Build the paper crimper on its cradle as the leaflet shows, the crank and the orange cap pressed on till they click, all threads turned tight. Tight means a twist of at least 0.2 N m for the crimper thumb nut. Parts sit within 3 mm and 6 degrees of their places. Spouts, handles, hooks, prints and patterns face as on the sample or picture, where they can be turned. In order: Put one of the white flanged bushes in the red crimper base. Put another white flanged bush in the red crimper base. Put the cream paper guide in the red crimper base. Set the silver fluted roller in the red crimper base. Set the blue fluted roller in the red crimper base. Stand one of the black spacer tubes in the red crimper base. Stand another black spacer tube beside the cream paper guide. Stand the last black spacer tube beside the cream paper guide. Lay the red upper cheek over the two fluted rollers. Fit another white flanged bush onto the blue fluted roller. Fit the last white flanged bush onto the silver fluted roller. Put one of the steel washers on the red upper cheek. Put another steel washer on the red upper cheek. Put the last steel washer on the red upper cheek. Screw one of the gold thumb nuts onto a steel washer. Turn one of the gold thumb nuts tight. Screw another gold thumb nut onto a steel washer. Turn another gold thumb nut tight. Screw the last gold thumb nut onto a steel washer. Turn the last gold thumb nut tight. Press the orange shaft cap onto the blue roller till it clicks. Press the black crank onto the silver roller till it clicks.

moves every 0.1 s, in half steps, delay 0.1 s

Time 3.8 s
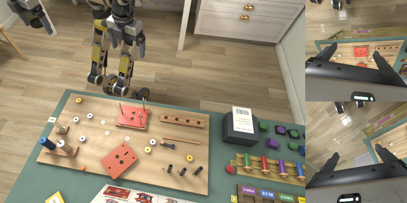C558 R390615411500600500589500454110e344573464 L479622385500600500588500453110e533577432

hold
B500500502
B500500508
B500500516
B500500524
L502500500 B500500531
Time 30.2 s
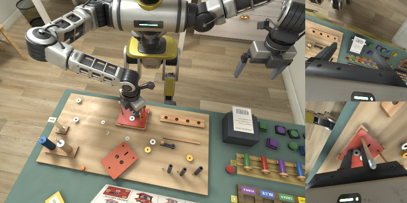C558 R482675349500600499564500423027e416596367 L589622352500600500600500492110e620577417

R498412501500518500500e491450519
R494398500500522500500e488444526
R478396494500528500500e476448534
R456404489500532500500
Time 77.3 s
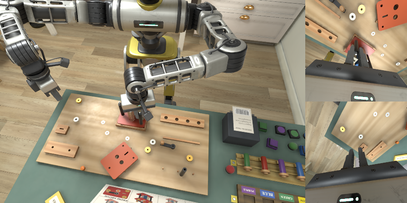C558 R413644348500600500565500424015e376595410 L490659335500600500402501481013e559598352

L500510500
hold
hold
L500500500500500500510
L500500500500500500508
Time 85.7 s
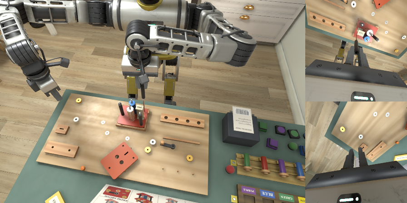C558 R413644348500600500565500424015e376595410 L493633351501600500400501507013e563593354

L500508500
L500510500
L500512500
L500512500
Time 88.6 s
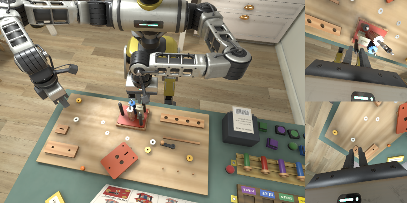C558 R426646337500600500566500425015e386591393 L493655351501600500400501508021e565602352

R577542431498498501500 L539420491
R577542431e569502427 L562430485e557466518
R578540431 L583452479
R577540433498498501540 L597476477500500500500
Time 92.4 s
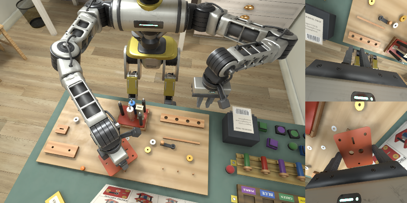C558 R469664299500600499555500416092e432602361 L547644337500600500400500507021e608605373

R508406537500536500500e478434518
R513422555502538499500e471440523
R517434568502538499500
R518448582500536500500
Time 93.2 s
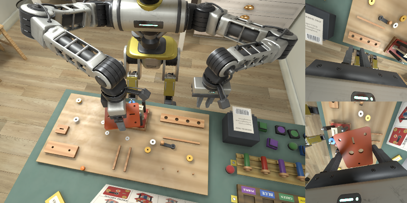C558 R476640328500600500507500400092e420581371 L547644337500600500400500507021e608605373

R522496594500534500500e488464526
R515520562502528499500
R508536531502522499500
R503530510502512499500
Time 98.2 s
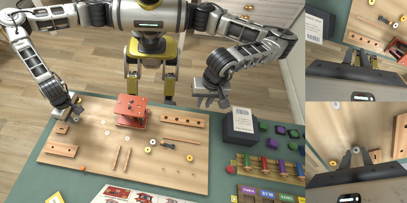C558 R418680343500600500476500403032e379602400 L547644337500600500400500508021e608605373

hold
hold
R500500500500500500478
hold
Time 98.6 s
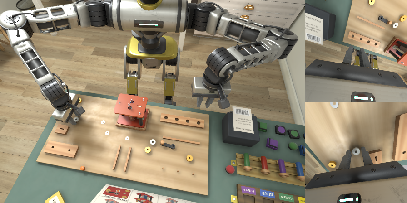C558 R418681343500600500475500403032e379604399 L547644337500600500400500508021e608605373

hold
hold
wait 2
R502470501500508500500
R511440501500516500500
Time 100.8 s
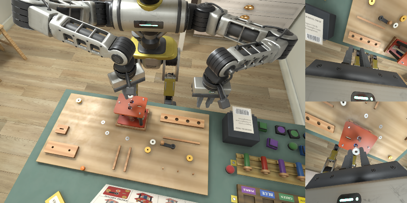C558 R481645349500600501410500457022e416577375 L547644337500600500400500508021e608605373

hold
hold
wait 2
R498500499
hold
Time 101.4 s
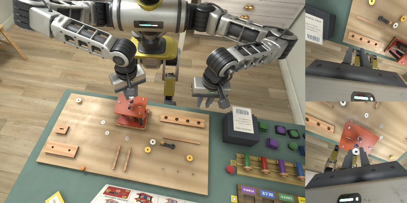C558 R481645349500600501410500457022e416577375 L547644337500600500400500508021e608605373

hold
hold
R500510500
R500518500
R501518502
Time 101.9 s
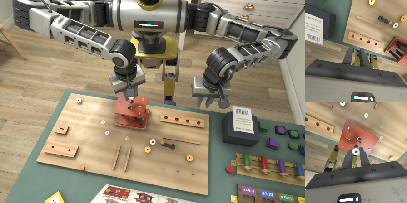C558 R481646348500600501410500457022e416577375 L547644337500600500400500507021e608605373

R501514502
R500516500
R500518500
R500512500
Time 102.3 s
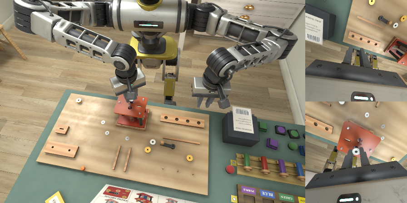C558 R481650349500600501410500457022e416579374 L547644337500600500400500507021e608605373

hold
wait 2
R499500498
R499506498
R500514500
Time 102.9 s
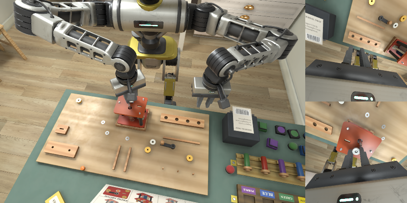C558 R481651348500600501410500457022e416580373 L547644337500600500400500507021e608605373

hold
hold
hold
R500508500
R500516500
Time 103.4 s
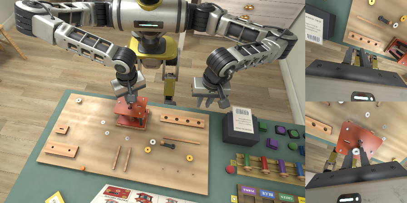C558 R481652348500600501410500457022e416580373 L547644337500600500400500507021e608605373

R500522500
R500522500
R500522500
hold
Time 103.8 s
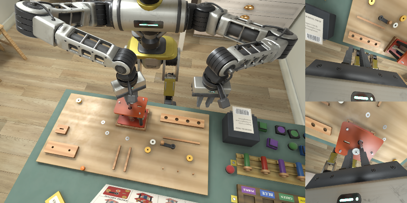C558 R481654348500600500410500457022e416581373 L547644338500600500400500508021e608605373

hold
R500512500
R500502500502500501510 L497500497
R500500500502500499508 L480498489
R500496500500500500500 L457500481
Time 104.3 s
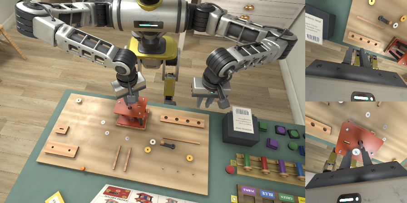C558 R481654348499600501410500457032e416581373 L547644337500600500400500507021e608605373

R494474500500496500500 L434522470
R485454500500490500500 L421546462
R454454498500486500500 L414556459e428510449
R423466500500482500500 L412558460
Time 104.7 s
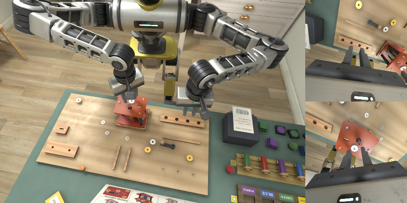C558 R479647348500600501412500452030e414580374 L533650330500600500400500508021e598606364

R405480501500480500500e424506548 L412558460
R400488498500480500500e425512552 L412558460500500500508
R400492498500480500500e429520553 L412556460
R400494498500480500500e434524553 L417558461
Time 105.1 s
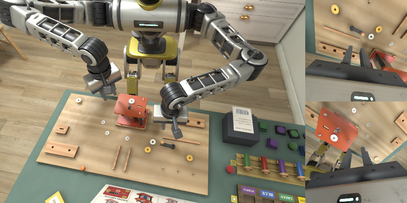C558 R459643348500600500420500440030e399581384 L514662322501600501400500507029e580610355

R401494500500480500500 L436558470
R401492500501480502500 L461550480
R400492498501482502500 L483532490
R400492498500482500500
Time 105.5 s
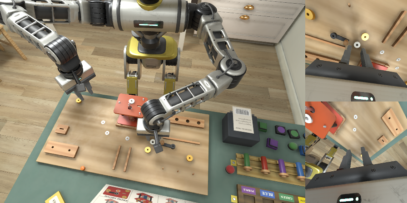C558 R434642348500600500431500428030e383588399 L502674316501600501400501508029e564616351

R401494500500480500500
R406496499501480502500e471522547 L500498500
R429510499499484502500e482516534
R456522500498488501500
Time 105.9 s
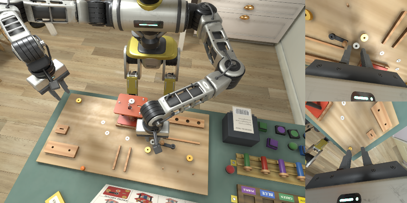C558 R415641348500600500441500419030e377594408 L502674316500600500400500508029e565616351

R479520500500492500500
hold
R500500500501500502500
hold
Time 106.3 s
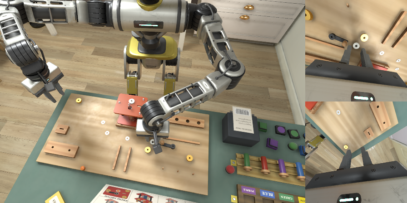C558 R413644348500600500444500417030e376595410 L502674316500600500400500508029e565616351

L500504500
L500518500
L500532500
L500536500
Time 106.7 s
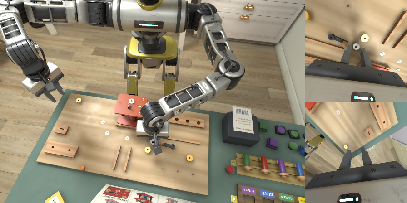C558 R413644348500600500444500417030e376595410 L502676316500600500400500507029e565617351

L500530500
L500518500
hold
hold
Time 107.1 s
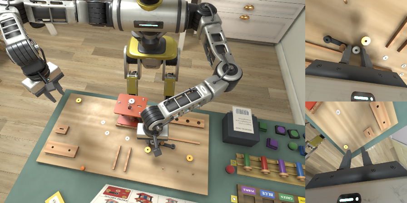C558 R413644348500600500444500417030e376595410 L502682316500600500400500508029e564620351

L500500500498500501481
hold
L500500500500500500500
hold
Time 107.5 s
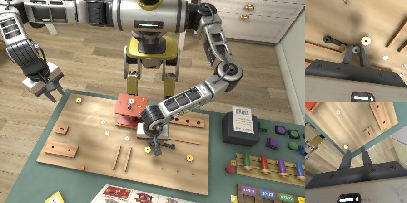C558 R413644348500600500444500417030e376595410 L502682316500600500400500508022e565620351

hold
hold
L500474500
L499448502
R500500500 L494424508e504456499
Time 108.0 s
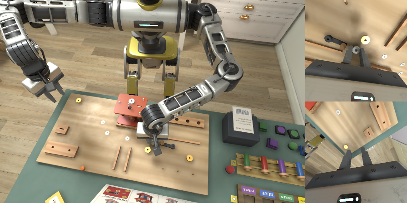C558 R413644348500600500444500417030e376595410 L502676316500600500400500508022e565618351

L489412513
L481406522
L472410533
L464418541
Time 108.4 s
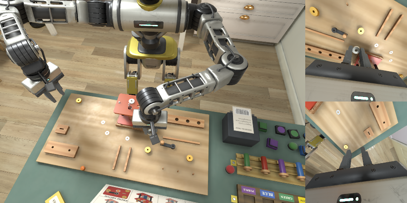C558 R413644348500600500444500417030e376595410 L499660320500600499400500507022e564610351

L457424547
L453432554
L447438558e464460506
L446446560
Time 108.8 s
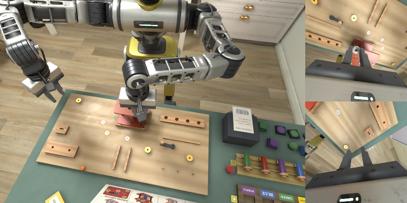C558 R413644348500600500444500417030e376595410 L489644331500600500400500508022e558602351

L450458559
L464494543
L479524522
L492528508501500502500
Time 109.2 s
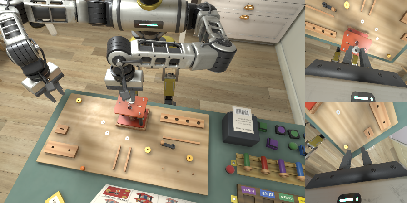C558 R413644348500600500444500417030e376595410 L480639341500600500400500508022e550597352

hold
hold
hold
L501508496
L501516496
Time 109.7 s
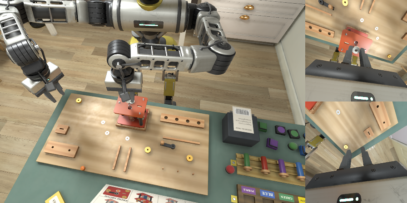C558 R413644348500600500444500417030e376595410 L480641342500600500400500508022e550599352

L499518498
L500516500
L500516500
L500518500
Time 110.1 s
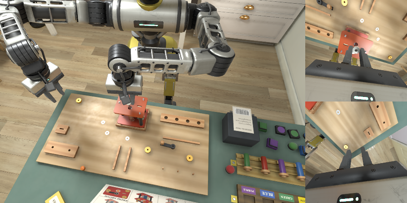C558 R413644348500600500444500417030e376595410 L480645341499600500400500508022e550601352

L500512500
hold
L500500500
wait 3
L501500502
L501506502
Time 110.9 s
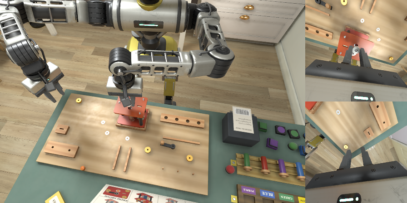C558 R413644348500600500444500417030e376595410 L480647341500600500400500508022e551602351

L500512500
L500518500
L500520500
L502522499
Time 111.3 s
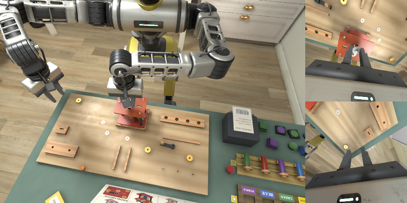C558 R413644348500600500444500417030e376595410 L480649341499600500400500508022e551603351

L502520499e502502499
L500512500
hold
hold
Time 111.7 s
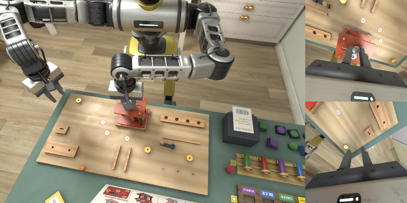C558 R413644348500600500444500417030e376595410 L480652341499600499400499508022e551604351

L500502500
L498498501
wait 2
L500502500
L500506500
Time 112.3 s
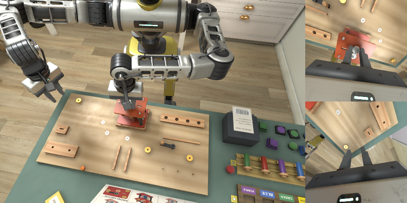C558 R413644348500600500444500417030e376595410 L480652341500600500400500508022e551604351

L502506499
hold
L500502500
hold
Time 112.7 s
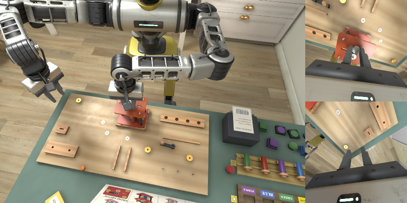C558 R413644348500600500444500417030e376595410 L480653341499600500400499508022e551604351

L500504500
L500510500
L500516500
L500520500
L500522500
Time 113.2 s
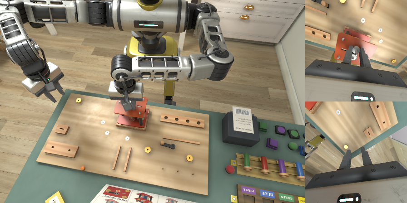C558 R413644348500600500444500417030e376595410 L480654341499600499400499508022e551605351

L500522500
hold
hold
L500512500
R501498498 L500504500501500498510
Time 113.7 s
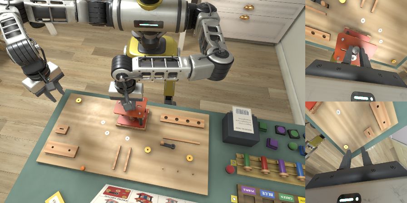C558 R413644348500600500444500417030e376595410 L480654341499600499400499508022e551605351

R515488494 L500502500502500499508
R531482492 L500494500500500500500
R553508490 L502470499500498500500
R567546486 L502440501500494500500
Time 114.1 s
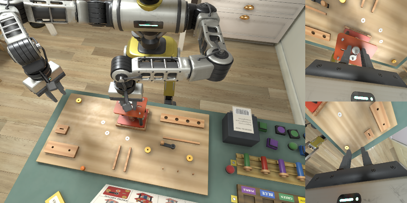C558 R416642347500600500444500417030e377594407 L480654341500600500400500508030e551605351

R572566484 L518420499500488500500
R574566484 L543418497500486500500
R577566485e534500443 L573448494500486500500e566472507
R575568486499500498506e538502442 L598482494500486500500e591490508
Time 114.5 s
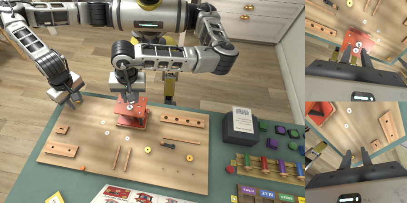C558 R433655343499600500443500418030e385593393 L486637341500600499400500499030e558597352

R567570486 L608502493502486499500e605506513
R553572488 L610508493502488499500
R531568493 L611510495500488500500
R514556496 L611508495500488500500
